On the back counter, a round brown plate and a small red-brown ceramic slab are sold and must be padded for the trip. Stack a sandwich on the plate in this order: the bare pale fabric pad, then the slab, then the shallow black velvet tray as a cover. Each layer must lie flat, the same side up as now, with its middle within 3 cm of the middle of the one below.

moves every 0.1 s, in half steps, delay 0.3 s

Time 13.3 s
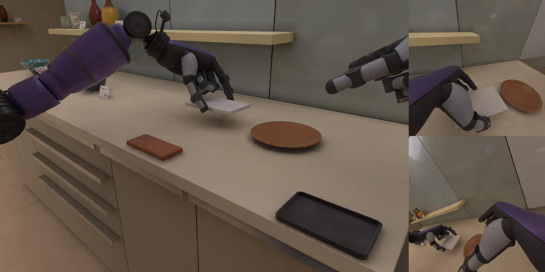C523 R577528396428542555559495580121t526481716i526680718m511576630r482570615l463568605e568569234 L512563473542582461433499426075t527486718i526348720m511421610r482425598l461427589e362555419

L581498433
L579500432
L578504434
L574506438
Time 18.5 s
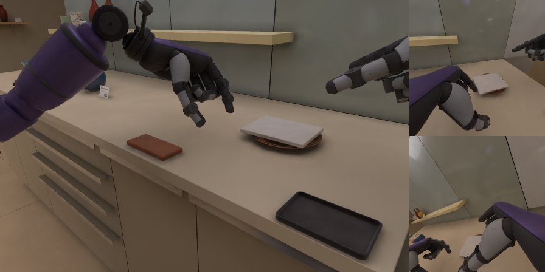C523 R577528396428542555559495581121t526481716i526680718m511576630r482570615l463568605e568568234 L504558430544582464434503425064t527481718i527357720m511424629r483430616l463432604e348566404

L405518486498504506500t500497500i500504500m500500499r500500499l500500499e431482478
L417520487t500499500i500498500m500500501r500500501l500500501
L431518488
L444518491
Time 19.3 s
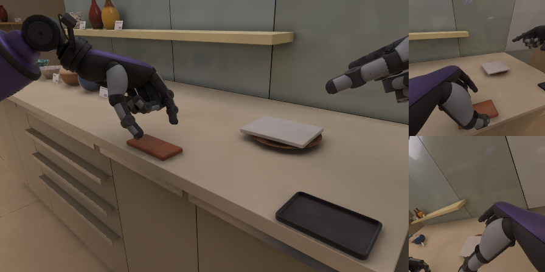C523 R577528396428542555559495581121t526481716i526680718m511576630r482570615l463568605e568568234 L466564425543583464433502425061t527478718i527358720m511424630r483430616l462432605e308560386

hold
L497510498
L497532498500498500500
L496546499
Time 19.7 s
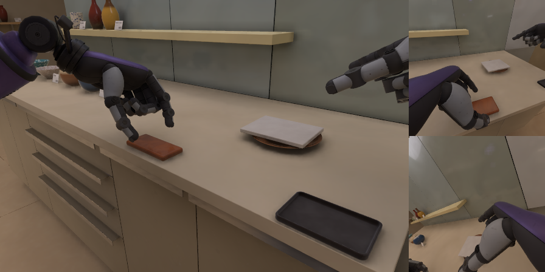C523 R577528396428542555559495581121t526481716i526680718m511576630r482570615l463568605e568569234 L464565425541583463433501426061t527478718i527358720m511424630r483430616l463432605e306559386

L496544499500498500500
L496534499
L497524498
L497516498
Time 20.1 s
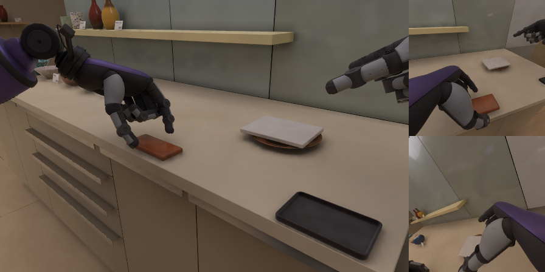C523 R577528396428542555559495581121t526481716i526680718m511576630r482570615l463568605e568569234 L463571425541584463433500426061t527478718i527358720m511424630r483430616l463432605e305560383

hold
hold
Lt500495500i499505500
hold
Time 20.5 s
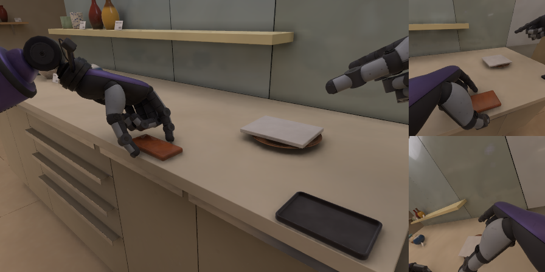C523 R577528396428542555559495581121t526481716i526680718m511576630r482570615l463568605e568568234 L463576425542583464433501425061t527478718i527358720m511424630r483430616l463432605e304561379

Lt499496500
Lt499496500i499505500
Lt500496500
Li499500500
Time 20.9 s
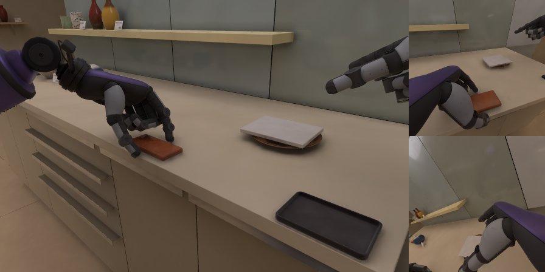C523 R577528396428542555559495581121t526481716i526680718m511576630r482570615l463568605e568568234 L463576425542583464433502425057t527475718i527359720m511424630r483430616l463432605e304561379

Lt500496500
Lt500496500
Lt500496500
Lt500496500
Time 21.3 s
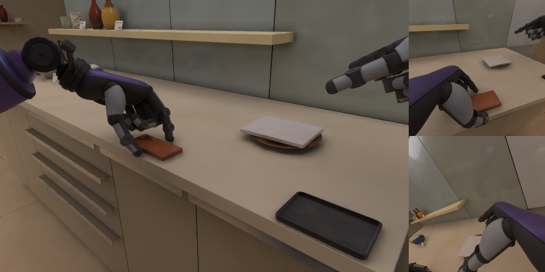C523 R577528396428542555559495581121t526481716i526680718m511576630r482570615l463568605e568569234 L463576425542583465433502425052t526471718i527360720m511424630r483430616l463432605e304561379

Lt500496499i499505499m500500499r500500499l500500499
Lt500488498i500513499m500500495r500500495l500499496
Lt501479496i501522498m500501494l501499495
L498504499t501477496i501521498m500501494r500500495l502499496
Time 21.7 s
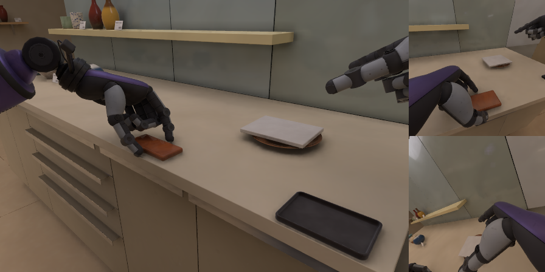C523 R577528396428542555559495581121t526481716i526680718m511576630r482570615l463568605e568569234 L463576425542583464433502425050t527467718i527359720m511424630r483430616l463432605e304561379

L500500500m500500494r500500495l501499496
L500492500m500500494r500499495l501499496
L502480501t502479496m500500495r500499495l500499496
L503464502m500500495r500499495l500499496
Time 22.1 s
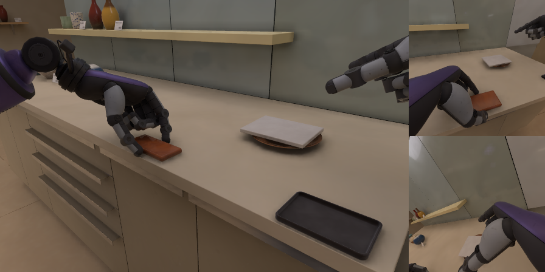C523 R577528396428542555559495581121t526481716i526680718m511576630r482570615l463568605e568569234 L463576425542583464434501425042t526466718i528371719m511425623r483430610l463430599e304561378

L508452503m500500495r499499495l500499496
L510454500t503475496i502524496m500500495r499499495l500499496
L507464500m500499496r499499496l500499496
L503480500t502476496m500498497r500498497l500499497
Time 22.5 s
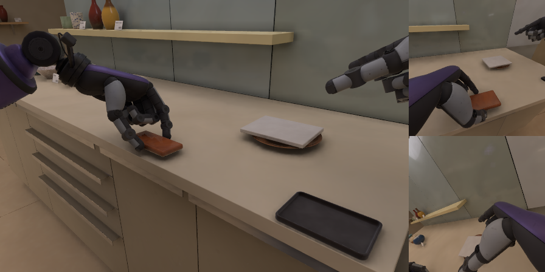C523 R577528396428542555559495581121t526481716i526680718m511576630r482570615l463568605e568569234 L464572425542583464434500425039t526462717i527368719m511424616r483429604l462429594e305561381

hold
Lm500498498r500497499
hold
L513490502e540512520
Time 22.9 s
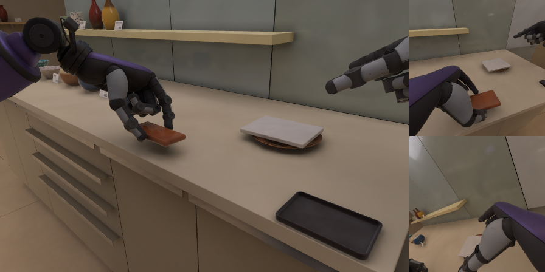C523 R577528396428542555559495581121t526481716i526680718m511576630r482570615l463568605e568568234 L465566425541584464434500425039t525461718i526368719m511423611r483427599l462427589e308559387

L541480506e570518543
L570472510
L589470512
L598468514
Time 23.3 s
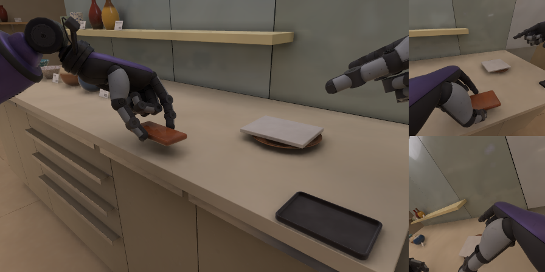C523 R577527396428542555559495581121t526481716i526680718m511576630r482570615l463568605e568568234 L468566426541583463434500425040t525462718i526369719m511421609r483425598l461427589e309560387

L600472513
L605478514
L608484514
L608488514
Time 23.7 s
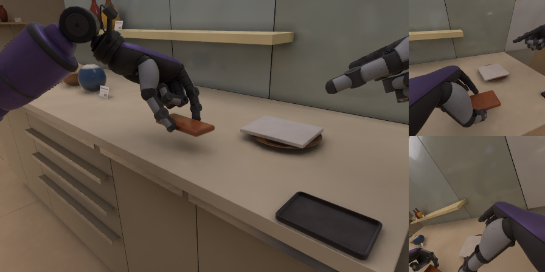C523 R577528396428542556559495580121t526481716i526680718m511576630r482570615l463568605e568569234 L488561429539584462433498426040t525462718i526369719m511421609r483425598l461427589e330563401

L608492514502498494500
L608494514
L606496515
L605496514505496494500
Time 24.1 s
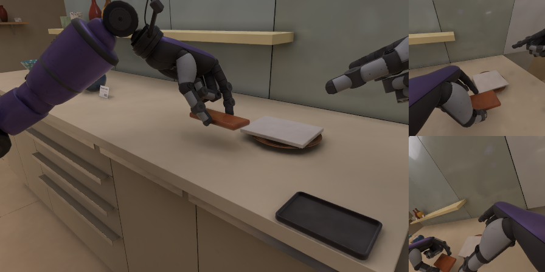C523 R577528396428542556559495580121t526481716i526680718m511576630r482570615l463568605e568569234 L511559432538584462432497427040t525462718i526369719m511421609r483425598l461427589e356563409

L603498513
L597504511
L587508511
L568514509
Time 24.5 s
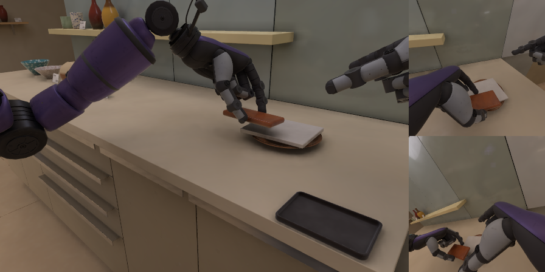C523 R577528396428542556559495580121t526481716i526680718m511576630r482570615l463568605e568569234 L535559436538584461431497427040t525462718i526369719m511421609r483425598l461427589e378561413

L545522507
L524528501
L508524499
L498516499
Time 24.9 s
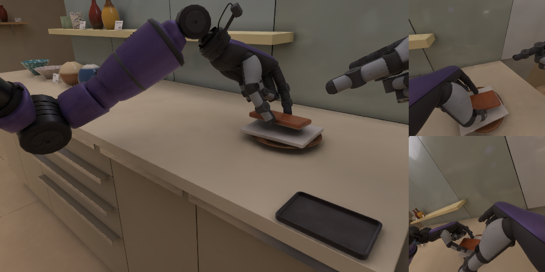C523 R577528396428542555559495580121t526481716i526680718m511576630r482570615l463568605e568569234 L553563438538584461431497427040t525461718i526369719m511421609r483425598l461427589e395558413

hold
hold
L498500499
hold
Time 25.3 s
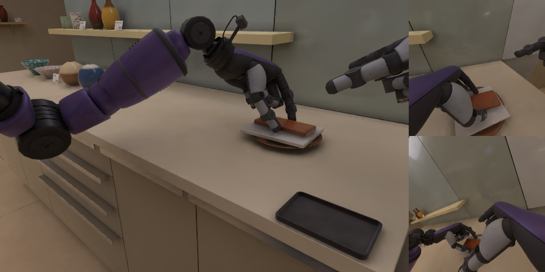C523 R577528396428542555559495581121t526481716i526680718m511576630r482570615l463568605e568569234 L556567439540584463432500426040t526461718i526369719m511421609r483425598l461427589e396560410

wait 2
L498500499t500487498i501513498
Lt500499500i500501500
Lt500501500i500499500
Lt500502500i500498500
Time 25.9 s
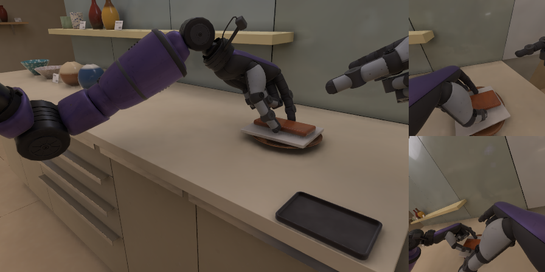C523 R577528396428542555559495581121t526481716i526680718m511576630r482570615l463568605e568569234 L556568439541583463433500426040t526461718i526369719m511421609r483425598l461427589e395561409

Lt499504500i500497500
Lt499510500i500493500m500501504r500501503l500501503
Lt499521499i500486500m500502511r500501506l501503506
Lt499521499i500490500m500504513r500502505l501502505
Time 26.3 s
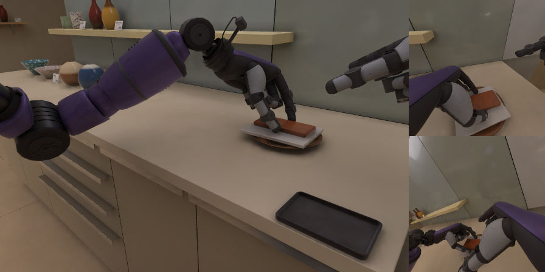C523 R577528396428542555559495581121t526481716i526680718m511576630r482570615l463568605e568569234 L556568439541583463433500426044t527463718i526366719m511421609r483425598l461427589e395561409

Lt499516499i500498500m500502513r500503511l501502509
Lm500500509l501501506
R495502494495496496500t500501501i500498501 L500494497t500499500m500499507r500501510l501502508
R489510484486486489500t500505502i500494502m500500498r500501498l500500498 L498484496t500491501i500502500m500499503r500500504l501501504
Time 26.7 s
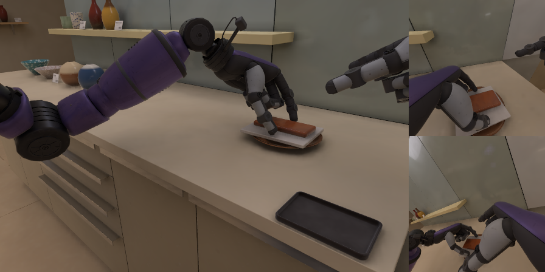C523 R577528396428542555559495581121t526481716i526680718m511576630r482570615l463568605e568569234 L556568439541583463433500426068t526484717i526354719m511425622r483427604l462430594e395561409

R487514478480478483500t500503501i500498501m501500500r500501500l500500499 L497468498t501484501i501507500m500500497r499500499l501500500
R488516473480476477500i500502500m500500501r500500501 L496448499t501480499i502513499m500501494r500500495l501499495
R487516475484476475500m500500501l501500501 L486434499t500501500i500499500m500500501r500500501l500500501
R485514476488474473500 L460428497t499507500
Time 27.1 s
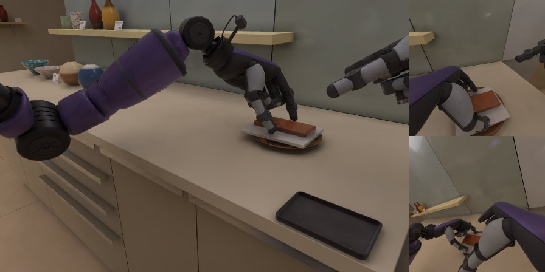C523 R575530394427549547553498585115t527485717i526676719m511576629r482570614l463568604e572566234 L556566438541583463433500426065t526482717i526357719m511424630r483429615l463432603e395561409

R483514477489474472500 L436434499l500500503
R483512477489476472500 L418444498499504502500l501500501
R483512480492476471500 L411456498l501500501
R484512478492476471500 L407464497
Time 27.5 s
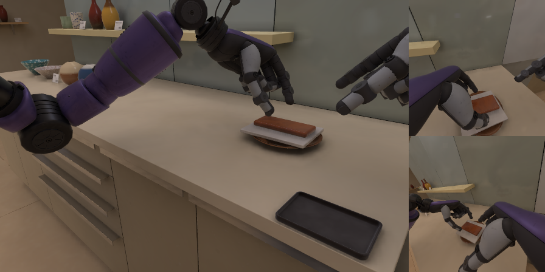C523 R572535387431566528536500593117t526484717i526679718m511576630r483570616l463568604e583557236 L550552439542584464434501425060t526477717i526358719m511424629r483429615l462432603e395558413

R484514478493476472500 L404470498
R481512478496476472500 L404470498
R480512480497476470500 L407472497
R481512478499476472500 L410472497
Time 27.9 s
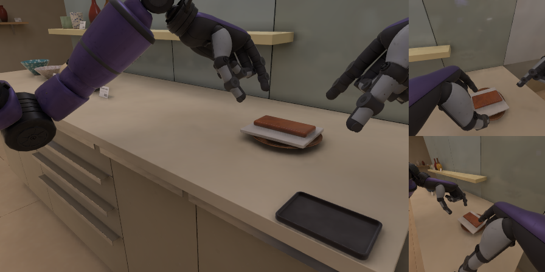C523 R570540382443582511519500598117t526484717i526679718m511576630r483570616l463568604e591548239 L530543438542583465434502425062t526479717i526358719m511424630r483429615l463432604e383557416

R480512477501476473500 L414474498
R481514476501476473500 L424478498
R479514474501476473500 L437482497
R478514476502476474500 L448486499
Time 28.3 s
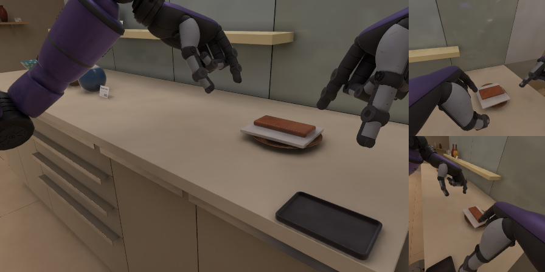C523 R567544377462592501500499600117t526484717i526679718m511576630r483570616l463568604e595543241 L510537438543583465434502425062t526479717i526357719m511424630r483429615l463432604e367557418

R479514474505476474500 L463488499
R481516473505476474500
R481516473507476475500
R481516473508476476500 L501500498
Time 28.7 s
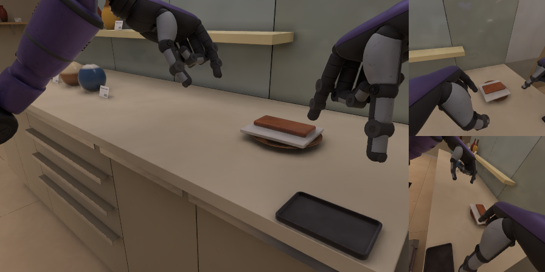C523 R564548371483599497482500598117t526484717i526679718m511576630r483570616l463568604e598540240 L498533438542583464433502426062t526479717i526357719m511424630r483429615l463432604e356556418

R480518470508476476500
R479516469508474476500
R477518467510474477500
R480520467513476477500
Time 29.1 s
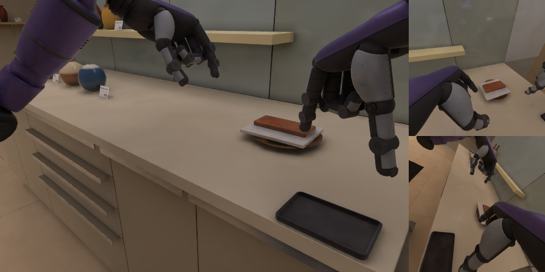C523 R562552366505600502464500593117t526484717i526679718m511576630r483570616l463568604e599539235 L497533438541584463432500426062t526479717i526357719m511424630r483429615l463432604e355555419

R479520464514476478500 L497498498
R481520463514476478500
R479522462514476481500
R480522460516476482500
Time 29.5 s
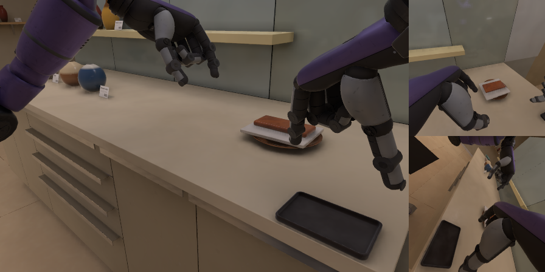C523 R559556360523596515447500585117t526484717i527679718m511576630r483570616l463568604e600540227 L496533438540584463432500426062t526479717i526357719m511424630r483429615l463432604e355554419

R483522457516476482500e491508423
R481524453515478484500
R478524453511484488500
R480520457
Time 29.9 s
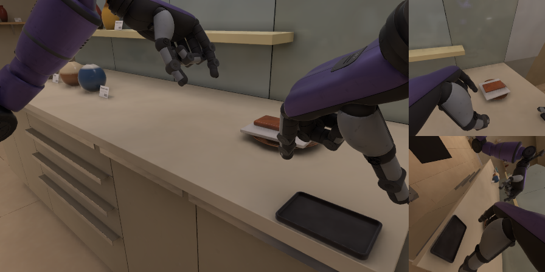C523 R555560353535588532433500574118t526484717i527679718m511576630r483570616l463568604e600542210 L496533438540584463432500427062t526479717i526357719m511424630r483429615l463432604e355554419

R484514468
R492506484497500500500
hold
hold
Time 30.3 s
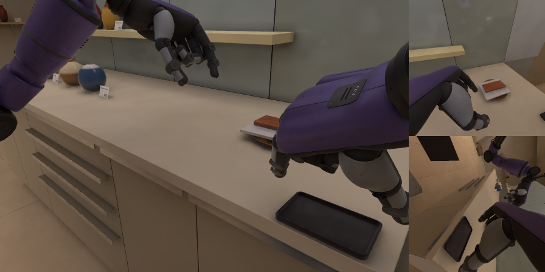C523 R551564344538582543426499567118t526484717i527679718m511576630r483570616l463568604e597542192 L496533438540584463432500426062t526479717i526357719m511424630r483429615l463432604e355554419

hold
hold
hold
R498498496
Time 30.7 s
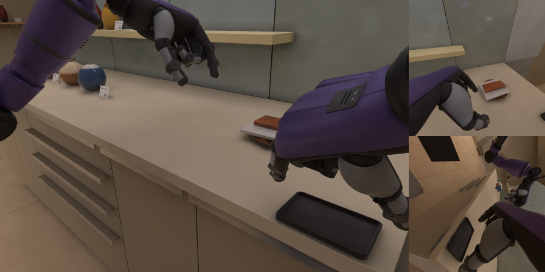C523 R551565343538582542426500567118t526484717i527679718m511576630r483570616l463568604e597542191 L496533438540584463432500426062t526479717i526357719m511424630r483429615l463432604e355554419

hold
R497498498
hold
hold
R497522498
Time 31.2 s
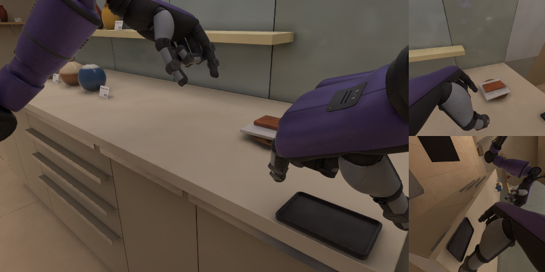C523 R551565343538583542426500567118t526484717i527679718m511576630r483570616l463568604e597542191 L496533438540584463432500426062t526479717i526357719m511424630r483429615l463432604e355554419

R497546498500498500500
R500552497
R500542497
R497532498
R497522498
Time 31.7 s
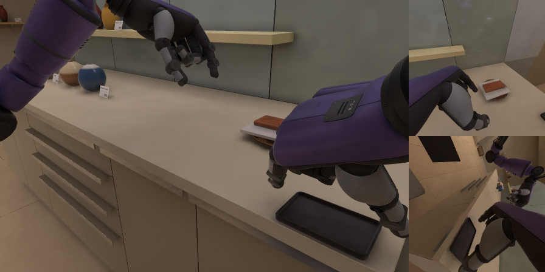C523 R551570343537583541425500567118t526484717i527679718m511576630r483570616l463568604e596543189 L496533438540584463432500426062t526479717i526357719m511424630r483429615l463432604e355554419

R498510499
hold
Rt501501500
Rt501507501i500492501
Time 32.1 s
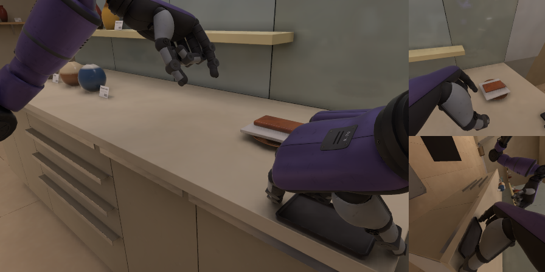C523 R551577343537583542425500567118t526484717i526679718m511576630r483570616l463568604e593545186 L496533438540584463432500426062t526479717i526357719m511424630r483429615l463432604e355554419

hold
Rt501508501i501492501
R500504497t501502501i501493501
Ri501492501
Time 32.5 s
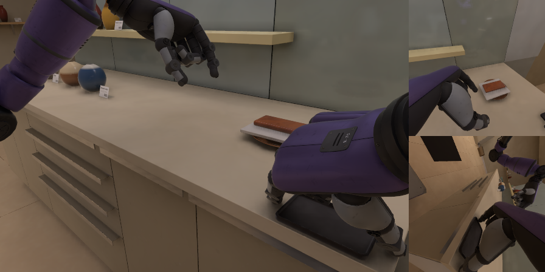C523 R551577343537583542425500566116t526485717i526678718m511576630r483570616l463568604e593545185 L496533438540584463432500426062t526479717i526357719m511424630r483429615l463432604e355554419

Ri501492501
Rt501501500i501493501
Ri501493501
hold
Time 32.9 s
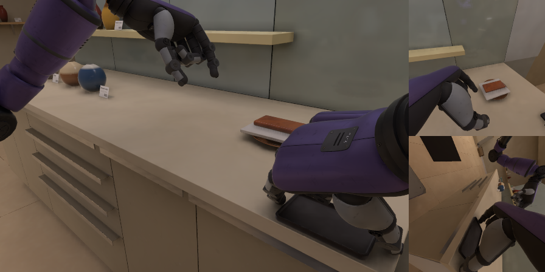C523 R551577343537583542425499566110t525488717i525671719m511576630r483570616l463568604e593545185 L496533438540584463432500426062t526479717i526357719m511424630r483429615l463432604e355554419

Ri501493501
hold
Rt501501501i502493501
hold
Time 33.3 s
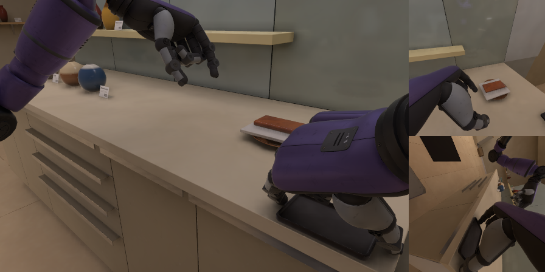C523 R550577343537583543425499566109t525487717i525668719m511576630r483570616l463568604e593545185 L496533438540584463432500426062t526479717i526357719m511424630r483429615l463432604e355554419

Ri502493501
Rt501500500
Ri501493501
Rt501499500
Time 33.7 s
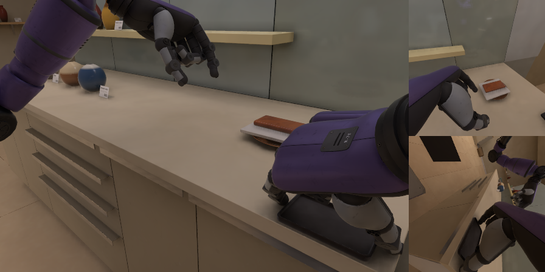C523 R550577343537583543425499566108t525487718i525666719m511576630r483570616l463568604e593545185 L496533438540584463432500426062t526479717i526357719m511424630r483429615l463432604e355554419

hold
hold
Rt502499500
Rt501503501i502495501m500500499r500500499l500500499
Rt501509502i502489501m500500495r500501495l500501496
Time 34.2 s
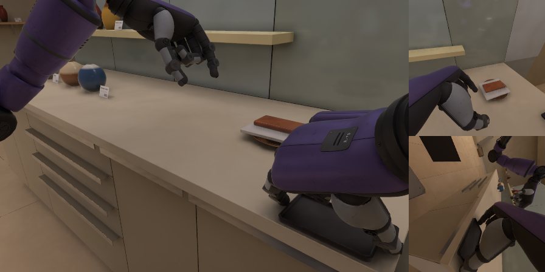C523 R550577343537583543425499566107t525487718i524663719m511576630r483570616l463568604e593545185 L496533438540584463432500426062t526479717i526357719m511424630r483429615l463432604e355554419

Rt501516504i502482502m500499494r500500495l501501495
Rt501516504i502481502m500499494r500500495l502501496
R500502497t502516503i503481501m500500494r500500495l501501496
R500494497m500500494r500501495l501501496
R501484498t502515503i502482501m500500495r500501495l501501496
R500470500t500516503m500500495r500501495l500501496
